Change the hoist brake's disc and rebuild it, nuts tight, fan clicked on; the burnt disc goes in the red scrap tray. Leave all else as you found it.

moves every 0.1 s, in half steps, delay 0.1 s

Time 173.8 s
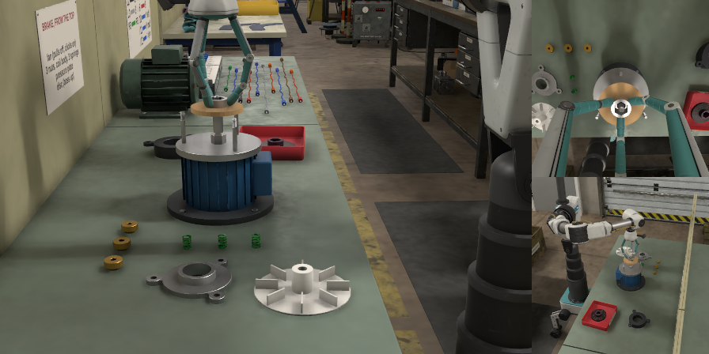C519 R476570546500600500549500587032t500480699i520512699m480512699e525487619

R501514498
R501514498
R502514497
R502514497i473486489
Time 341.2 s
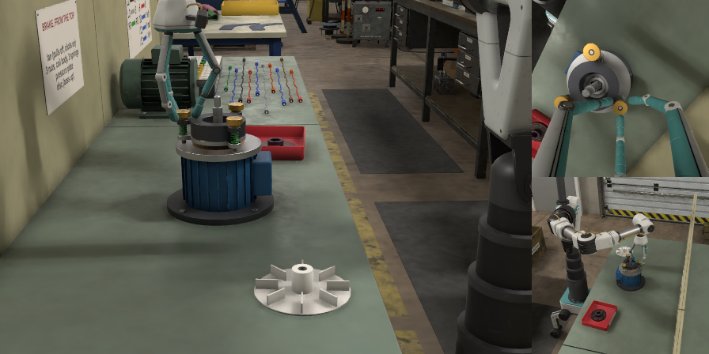C519 R461575546500600500400500490032t500479700i520512699m480511700e517504615

R504496498500508500500t500506500i496498500m505497500
R502496497500550500500t500501499i496498500m505497500
R501498498500598500500t500500499i496498500m501500500e503492502
R501498498500636500500t500502499i499500500m501499499
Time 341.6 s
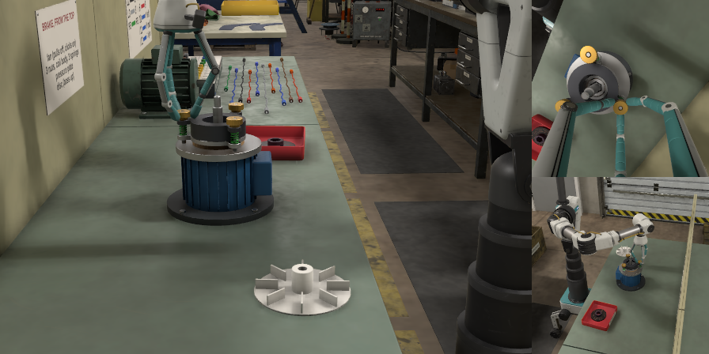C519 R461575546500600500401500512025t500481700i516509700m484510700e517504615

R502498497500654500500t500512497i491495497m511493496
R502498497500660500500t500519495i482490493m520487492
R501498498500662500500t500524491i473484488m528482487
R501496498500662500500e503490502
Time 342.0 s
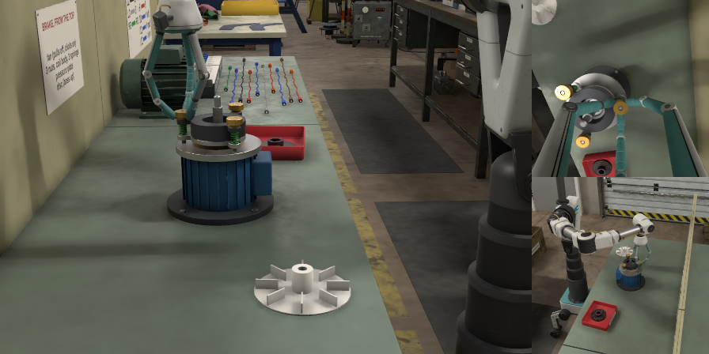C519 R461575546500600500444500583021t500484699i515509699m486509699e517503615

R501496498500662500500
R501496498500658500500
R501496498500650500500
R503496500502640501500
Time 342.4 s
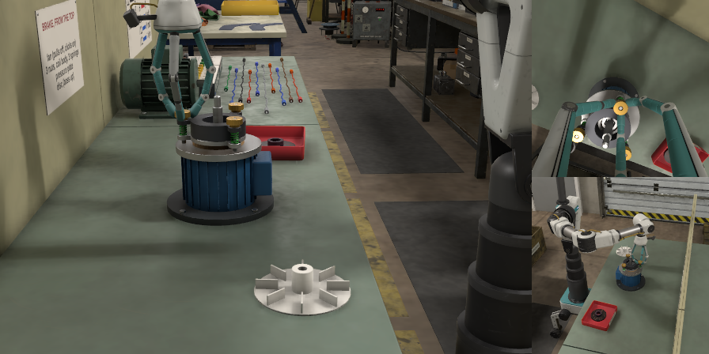C519 R461575546500600500527500596021t500484699i515509699m486509699e517501615

R503496500502630501500
R503496500502618501500e503492502
R503496500500608500500
R503496500499598502500t500522492i473485488m527482487
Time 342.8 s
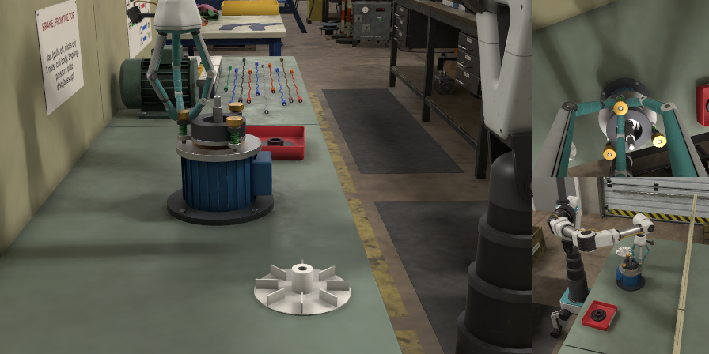C519 R461575546500600500582500558021t500484699i515509699m486509699e518500614

R503496500500590500500
R503496500500582500500t500515495i481490492m519486492
R504496498500574500500t500516494i480489491m520485491
R504496498500568500500t500519494i477488490m523483490e501494498
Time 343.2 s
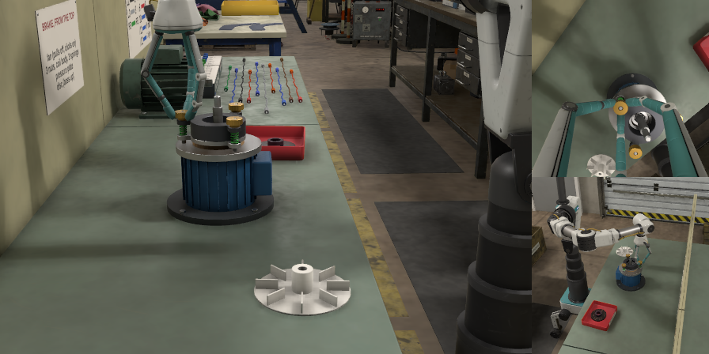C519 R461575546500600500599500514021t500483699i515509699m485509699e518499615

R504496498500562500500t500516495i481490492m519486492
R502496497500556500500t500518494i478489491m521484490
R501496498500552500500t500521493i475488490m523482489
R503496500500546500500t500523492i472487488m525480488
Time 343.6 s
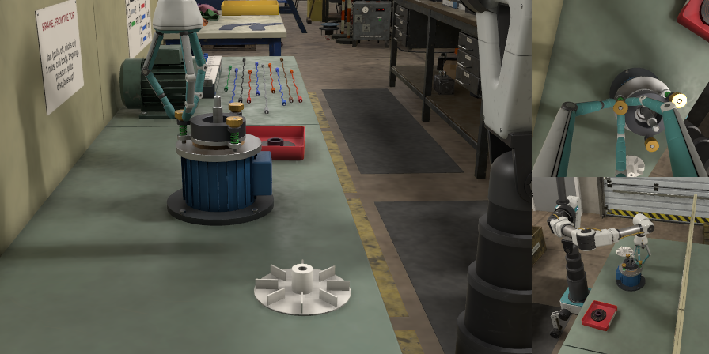C519 R461575546500600500598500482021t500483699i516508699m486510699e518498614

R503496500500542500500
R504496498502538501500i472488488
R504496498502536501500t500522492
R504496498500528500500
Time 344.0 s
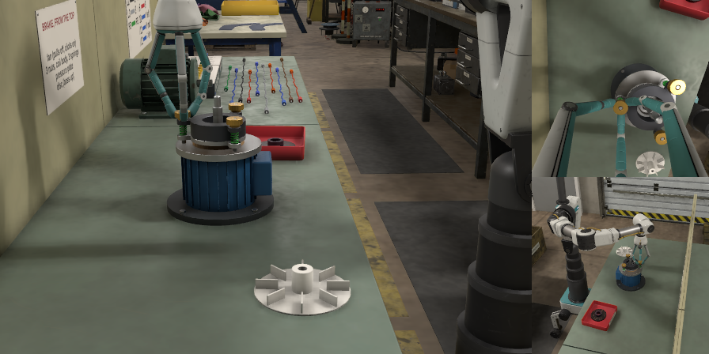C519 R461575546500600500592500461021t500483699i516508699m486510699e518498614

R503496500500520500500
R503496500500514500500i471489488m524479488
R503496500500510500500
R503496500500510500500
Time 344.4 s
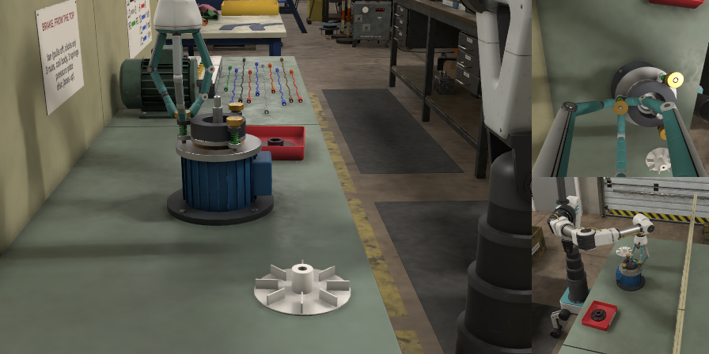C519 R461575546500600500588500452021t500483699i516507699m487510699e518498614

R503496500500510500500i470490487m523478487
R504496498500510500500
R504496498500508500500
R504496498500508500500
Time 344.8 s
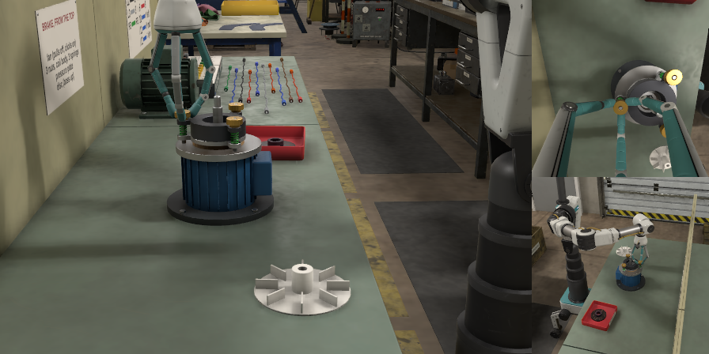C519 R461575546500600500586500448021t500483699i516508699m486510699e518498614

R504496498500510500500m523477487
R504496498500510500500
R503496500500510500500
R503496500502510501500
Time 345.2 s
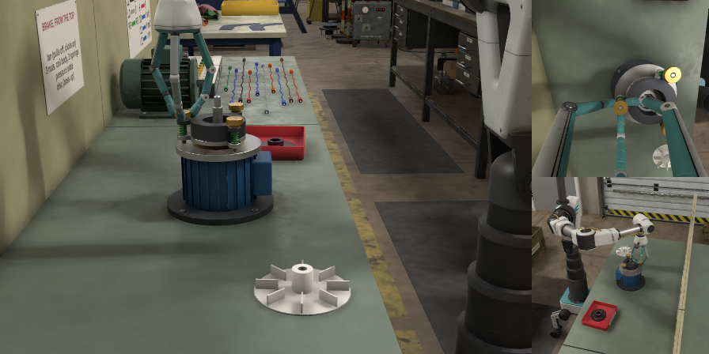C519 R461575546500600500583500444021t500483699i516508699m486509699e518498615

R503496500502510501500
R504496498500510500500i470491487m522476487
R504496498500510500500
R503496500500510500500
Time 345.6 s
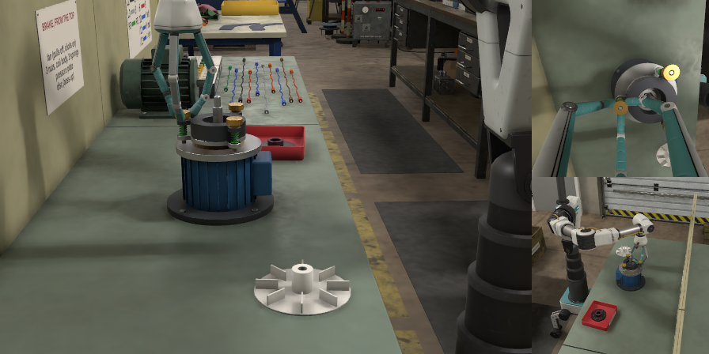C519 R461575546500600500580500441021t500483699i515508699m486509699e518498615

R501496498500510500500
R502496497500510500500
R502496497500510500500
R502496497500510500500e500494497
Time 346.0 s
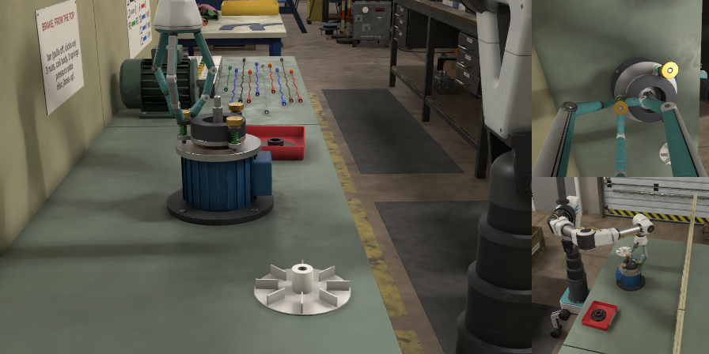C519 R461575546500600500577500437021t500483699i515508699m486509699e518498614

R504496498500508500500
R503496500500510500500
R503496500500510500500i469492487m522475487
R503496500500510500500
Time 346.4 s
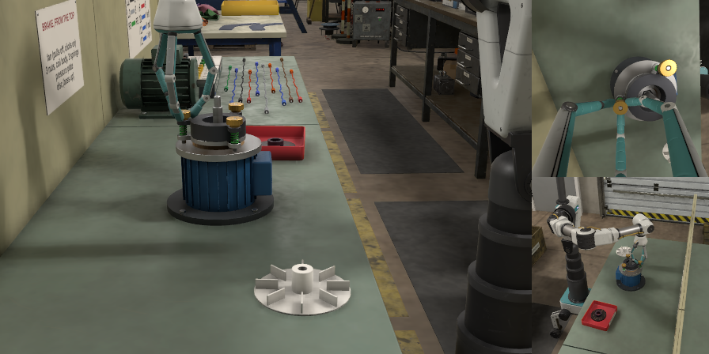C519 R461575546500600500575500433021t500483699i515508699m486509699e518497614

R502496497502510501500
R502496497502510501500
R502496497500510500500
R501496498500510500500
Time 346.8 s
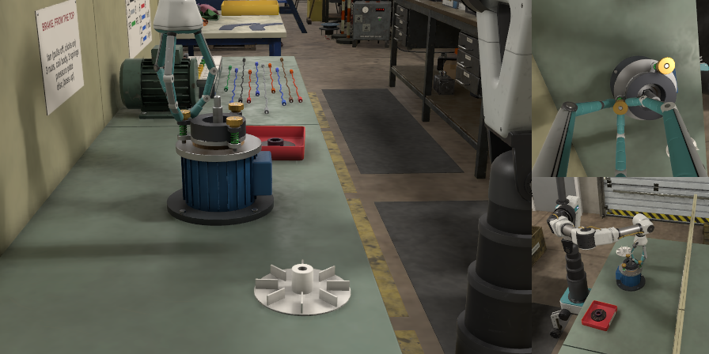C519 R461575546499600500571500430021t500483699i515508699m486509699e518497614

R502498497500498500500
hold
hold
hold
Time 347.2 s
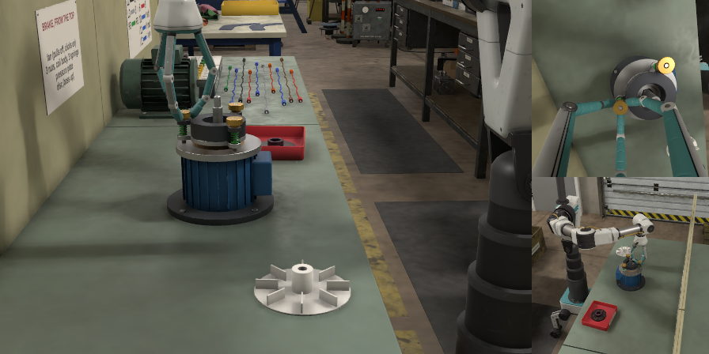C519 R461575546500600500572500431021t500483699i515508699m486509699e518497614

hold
Rt500513496i481495494m514486494
Rt500502499i497499499m502497499
Rt500499500i501500500m499500500
Rt500499500i501501500m498500500
R503498500t500499500i501502500m498501500
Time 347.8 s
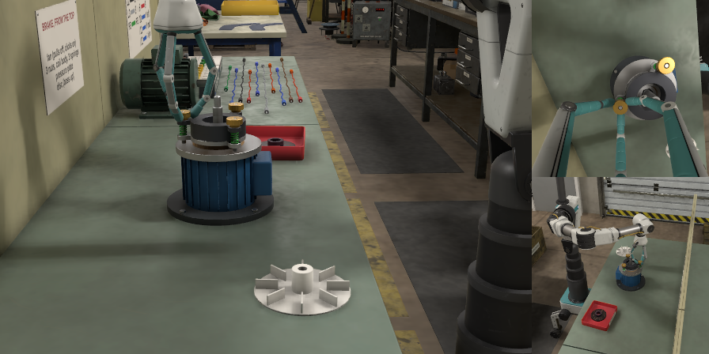C519 R461575546500600500572500431026t500481699i518509699m484510700e518497614

R503494500t500498500i501502500m498501500
R503478500t500493500i505504500m493504500
R503458495t500492500i506504500m492504500
R510446485500498500500m494503500
R520446468500496500500
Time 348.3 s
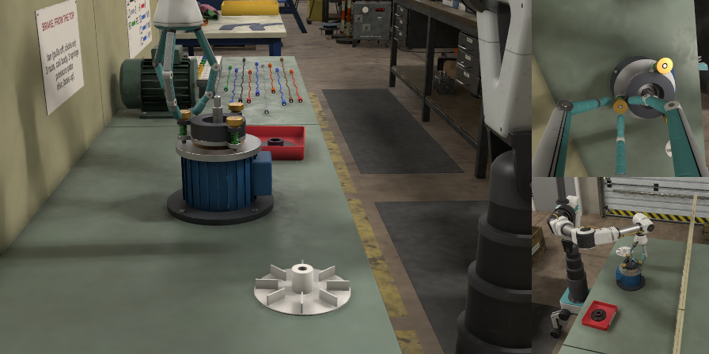C519 R461572546500600500572500431041t500473699i523513699m477514700e518495614

R536458438501490498500
R553470410501488498500
R566486385500484500500
R573498375500484500500e468482444
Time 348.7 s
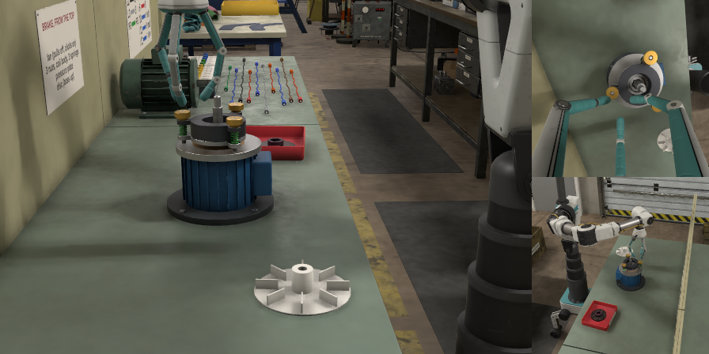C519 R467565536500600500575500434043t500472699i524514699m476514700e515492608

R578510371500484500500e464488436
R578516371500484500500e461492426
R577524373500484500500e460498421
R577530373500482500500
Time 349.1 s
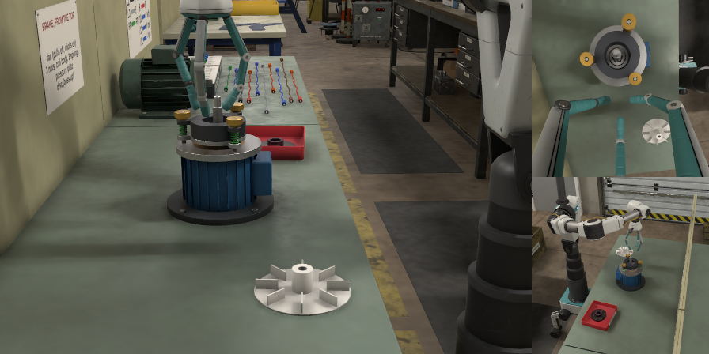C519 R478567516500600501581501441043t500472699i524514699m476514700e509489596

R575536375500482500500
R575540375498482499500
R574544376498484499500
R573550378498484499500
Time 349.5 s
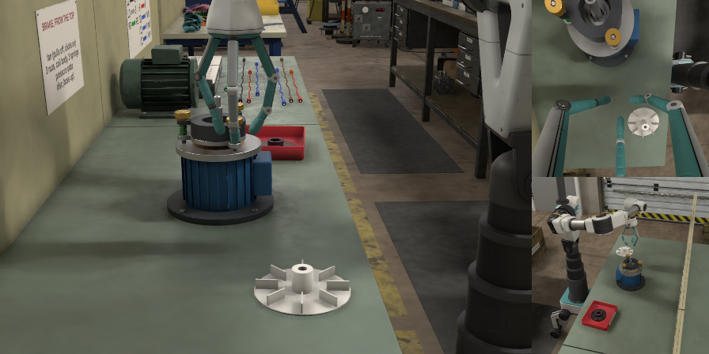C519 R490573496500600501586501450043t500472699i524514699m476514700e503491580

R571556381500484500500
R570564383500484500500
R568574389500484500500
R563582395498484499500
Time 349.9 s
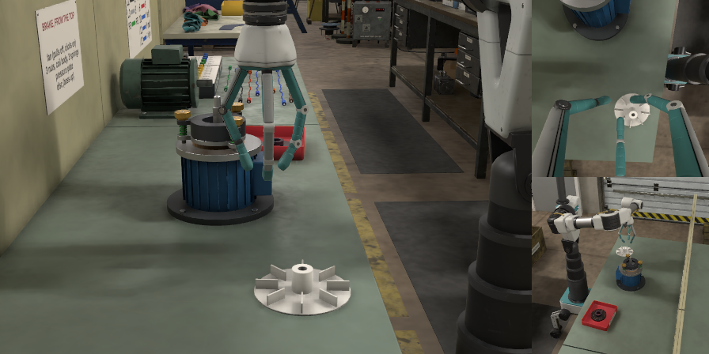C519 R501583477500600501591500457043t500472699i524514699m476514700e499495561

R553594410497484500500
R542598429497486500500
R526592455499490502500
R517574475
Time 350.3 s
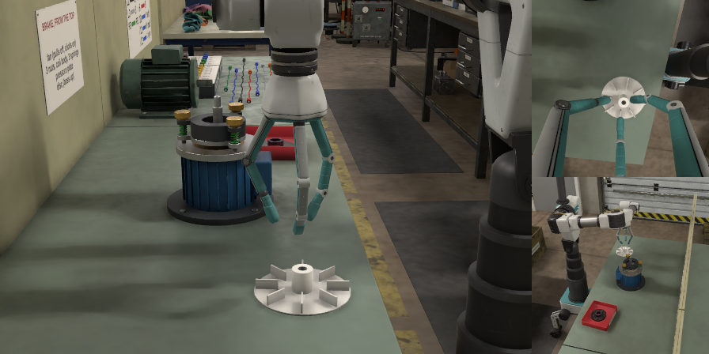C519 R509598463500600501594500465043t500472699i524514699m476514700e497504547

R509546491
R505522496
hold
R503502500500498500500
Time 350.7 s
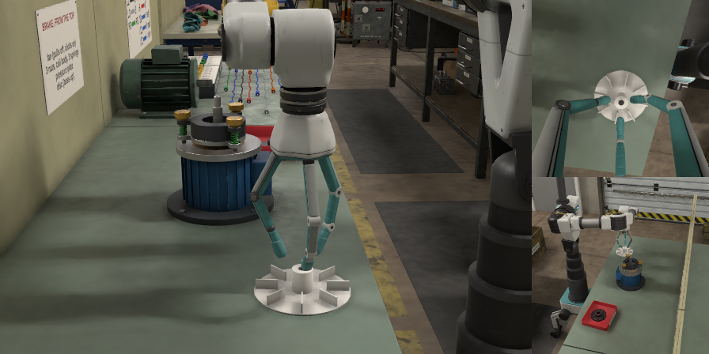C519 R511605461500600500594500467043t500472699i524514699m476514700e497508545

R501500498
hold
hold
R503516500t500502500i498499500m503498500e500502500
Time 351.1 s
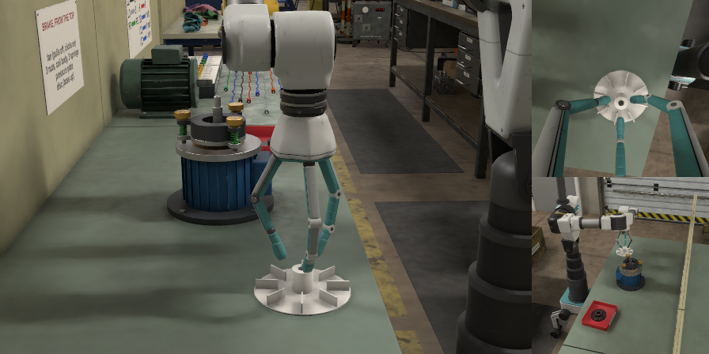C519 R511606461500600500595500468043t500472699i524514699m476514700e497508545

R503534502t500508498i490495498m510494497e500514497
R503542502t500503499i497499499m503498499
R503538500t500498501i502501501m498501501
R501524498m495503502
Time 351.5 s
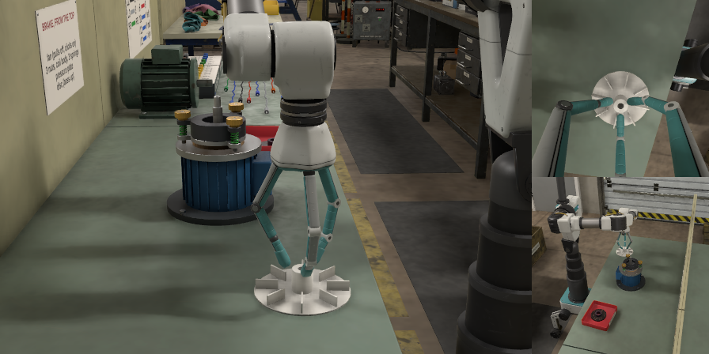C519 R511610462500600500595500468032t500477698i519511698m481511698e497510545

Rt500498501
hold
hold
hold
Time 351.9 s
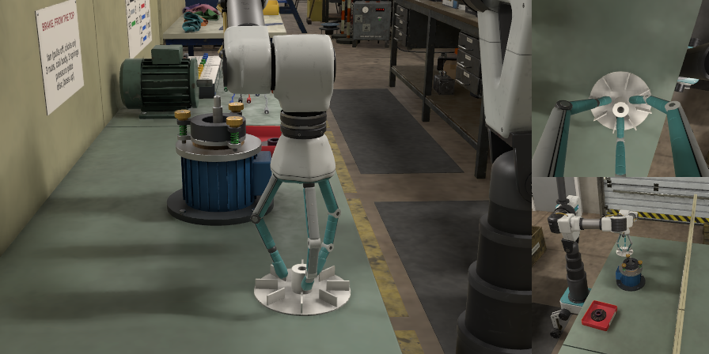C519 R511613462500600500595500467040t500473700i523513700m478513700e497511544

Rt500506500i495498500m505497500
hold
Rt500506500i495497500m505497500
Rt500506500i495497500m505497500
Rt500506500i495497500m505497500
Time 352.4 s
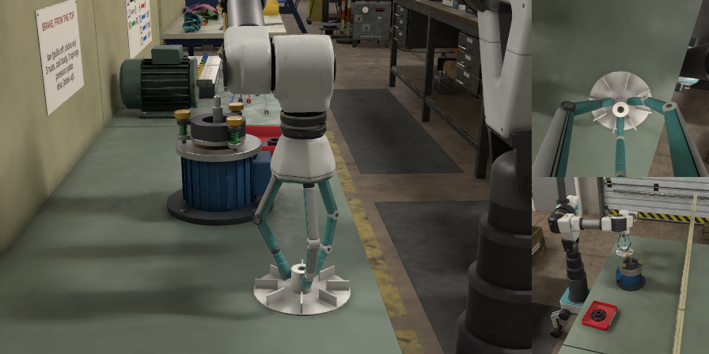C519 R511613462500600500595500467027t500481700i518510700m482510700e497511544

Rt500505498i494496498m506496498
Rt500512495i483490493m517490493
Rt500520492i474484488m526485488
R501492498t500522492i472484487m528484487
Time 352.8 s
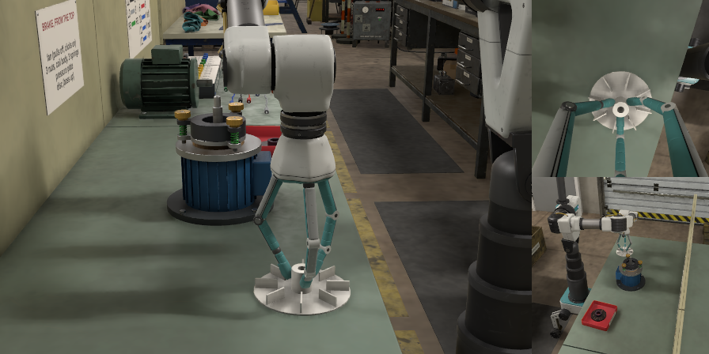C519 R511613462500600500595500468024t500483699i517509700m484509700e497511544

R501478498
R499452504
R498422513m528485487
R491398530
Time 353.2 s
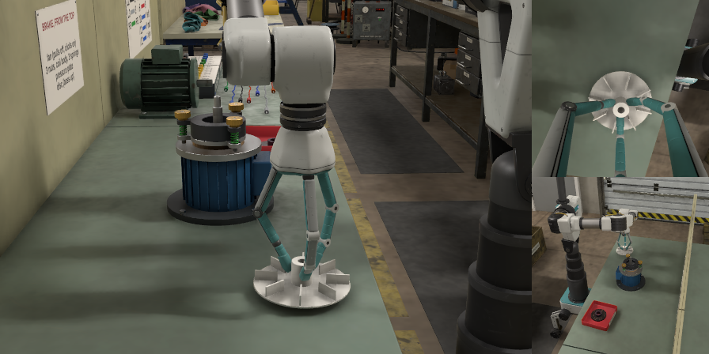C519 R510607462500600500595500467023t500483699i516509699m484509699e497508546

R483382549
R475380568
R469382583
R465392595
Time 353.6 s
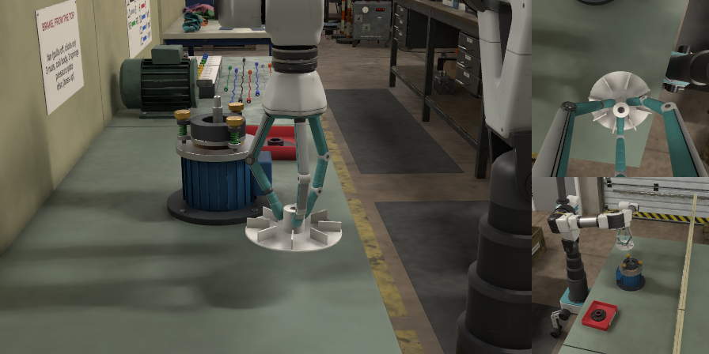C519 R506588472500600500595500467023t500483699i516509699m484509699e498497558

R461400605
R458408610
R456414616
R456420618t500520493i471485487
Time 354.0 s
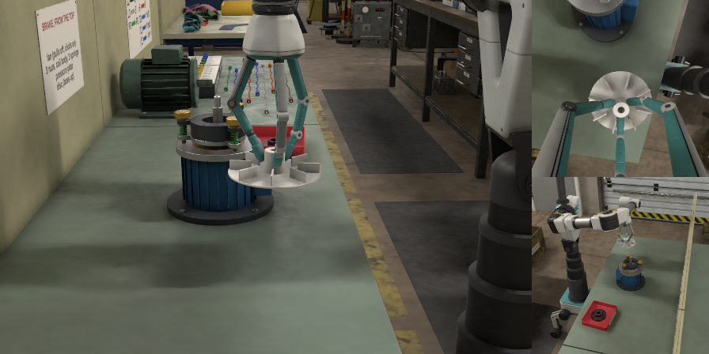C519 R499573489500600500595500467023t500483699i516509699m484509699e502490578

R454426622e547476618
R453432623
R451438627
R451444629
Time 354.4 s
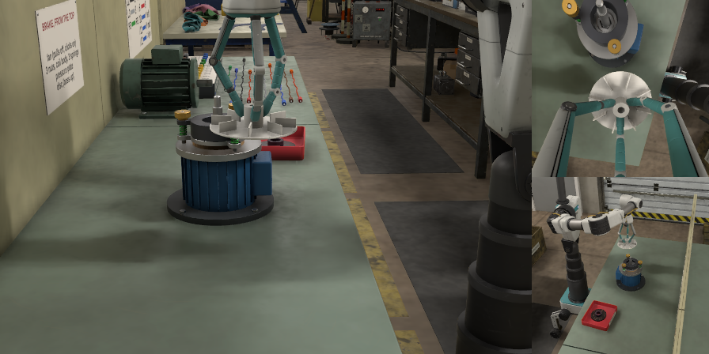C519 R491562510500600500595500468023t500483699i516510699m484509699e510487597

R450448631
R450456631
R450464631
R454480622e555512575
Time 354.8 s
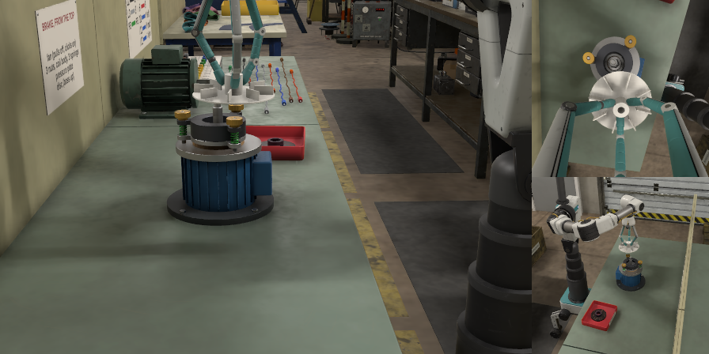C519 R483555531500600500595500468023t500483699i516510699m484509699e519488612

R460496603
R472514575
R485526543m529486487
R493528520
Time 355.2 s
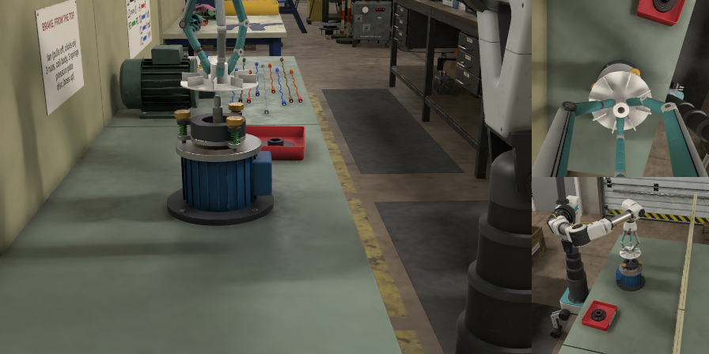C519 R477556545500600500595500467023t500483699i516510699m484509699e525491620

R499518504
hold
hold
hold
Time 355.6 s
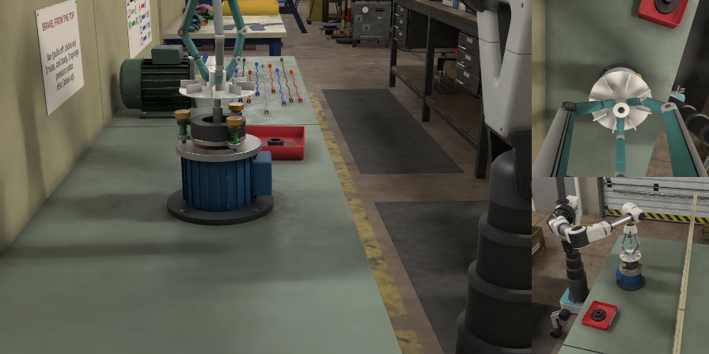C519 R477559546500600500595500467023t500483699i516510699m484510699e525492620

hold
R501498496
R500500497
R500504497
R501506498
R502508497
R502510497
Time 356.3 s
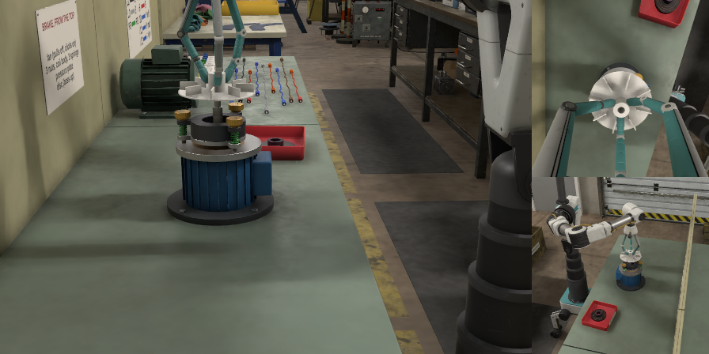C519 R476560546500600500595500467023t500483699i516510699m484510699e525492620

R502510497
R501510498
R501510498
R501510498
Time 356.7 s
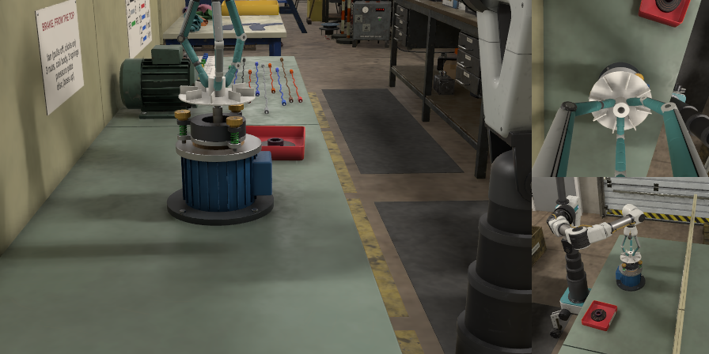C519 R476562546500600500595500467023t500483699i516510699m484510699e524493620

R502510497t500519494i471486487m529486487
R502510497
R502512497
R503510500
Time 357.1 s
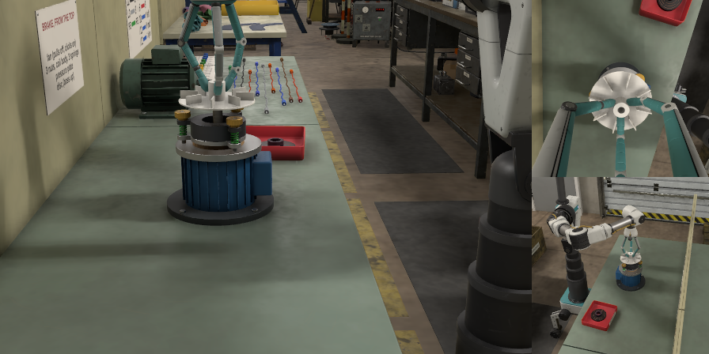C519 R476564546500600500595500467023t500484699i516510699m484510699e524494620

R503508500
hold
R502500497
hold
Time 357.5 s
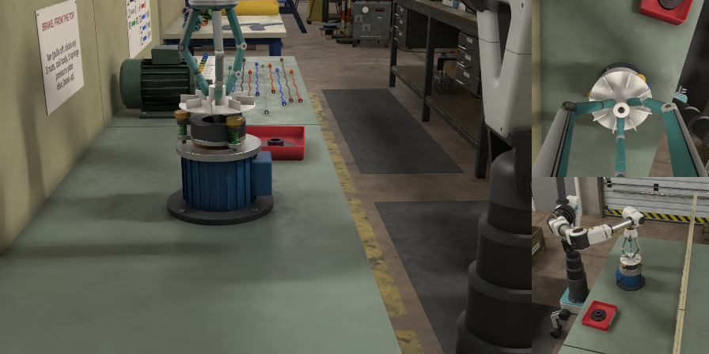C519 R476565546500600500595500467023t500484699i516510699m484510699e524495621

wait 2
Rt500523492i464482483m535482483
Rt500534485i452474471m548475471
Rt500536484i450474470m550474470
R501502498i450474469
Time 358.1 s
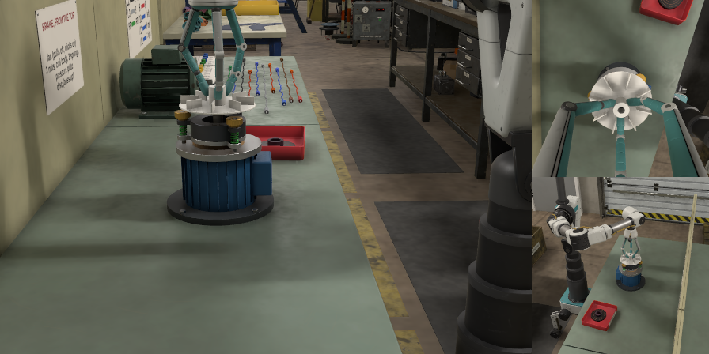C519 R476565546500600500595500467022t500484698i516510699m485510699e524495621

R502506497i449473469
R504510498
R504512498i450474470
R504516498
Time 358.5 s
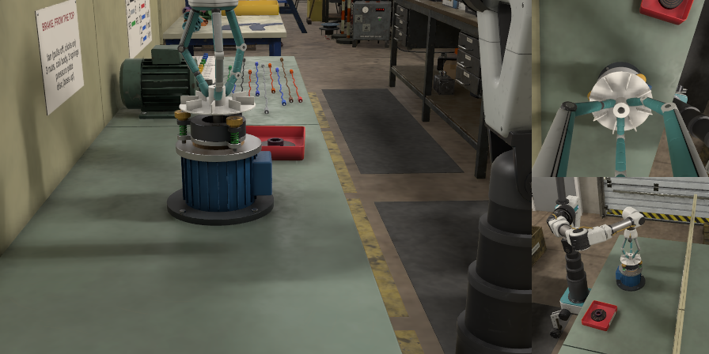C519 R476566546500600500595500467022t500484698i516510699m485510699e524495621

R501520498
R501522498
R501526498t500537483i452472472m547472472
R501530498
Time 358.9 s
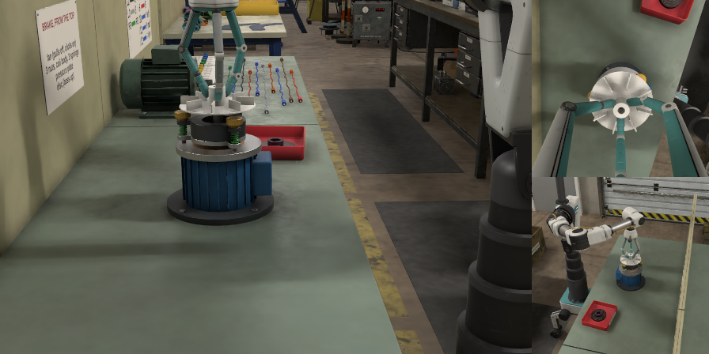C519 R476566546499600500595501467022t500484698i516510699m485510698e524495621

R503532500
hold
hold
R501522498
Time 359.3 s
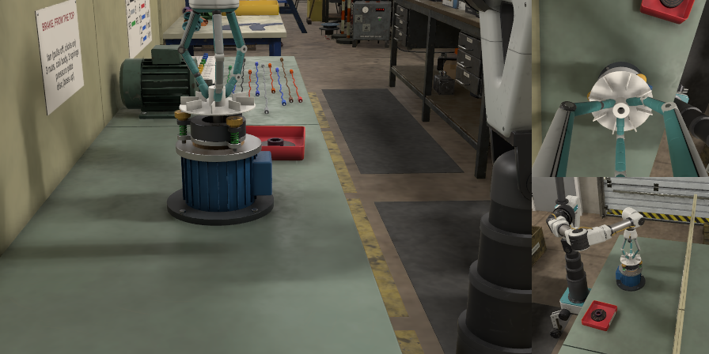C519 R476567546499600500595501467022t500484698i516509698m485509698e524496621

R501516498
R501508498
R501502498
R504496498
R504490498
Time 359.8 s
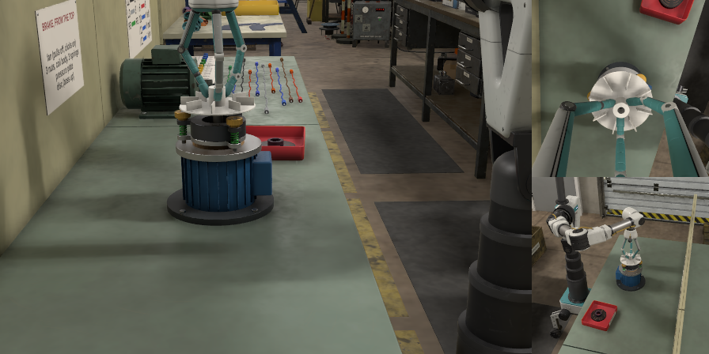C519 R476566546500600500595500467022t500484698i516509699m485509698e524496620

hold
hold
hold
hold
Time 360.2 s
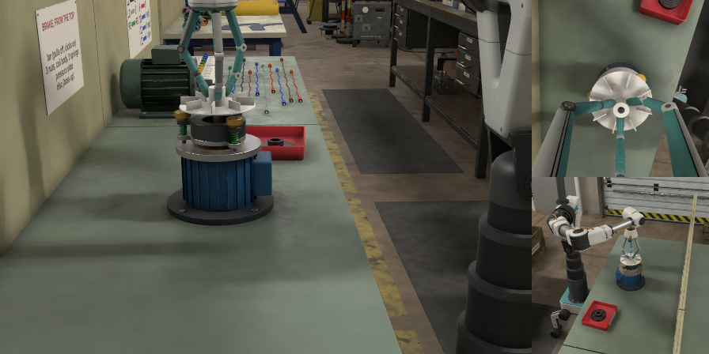C519 R476566546500600500595500467022t500484698i516509699m484509699e524495621

hold
R504496498
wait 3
R502494497t500524491i469482486m531482486
R502492497t500504499i494497499m506497499
Rt500499500i501500500m499500500
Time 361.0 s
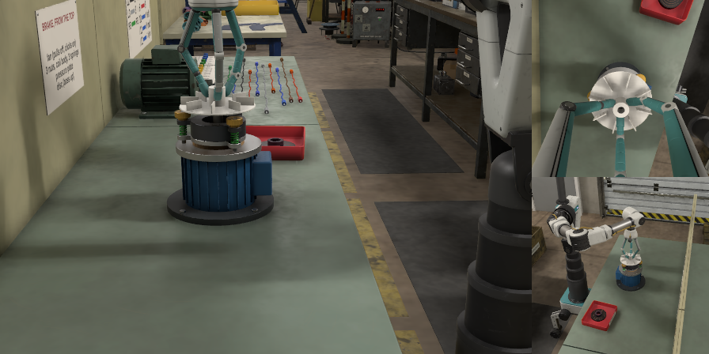C519 R476566546500600500595500467024t500483698i517509699m484509699e524495621

Rt500499500i501500500m499501500
Rt500499499i501500499m499501499
R501494498t500499499i501501499m499501499
R501482498t500492500i506504499m494504499
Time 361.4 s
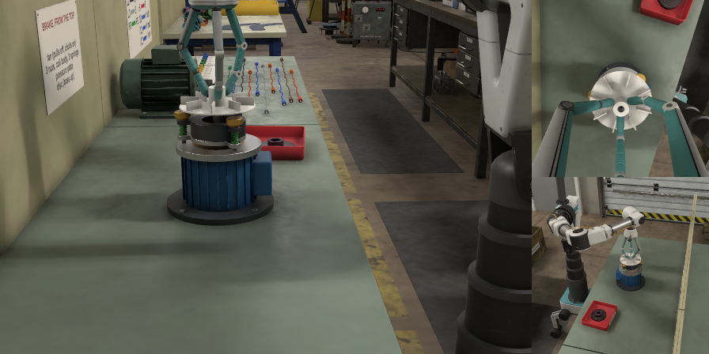C519 R476565546500600500595500467029t500480698i519510699m482511699e524495621

R503464500t500485501i511507500m489506500
R507438500t500486502i511507501m488506501
R517416504t500492501
R534402511
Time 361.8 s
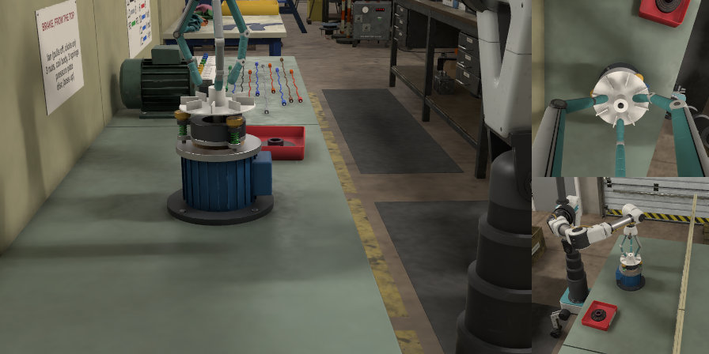C519 R477557547500600500595500468058t500465699i531518700m469517700e525492621

R550400520m499501500
R565412526
R570426529
R562444526
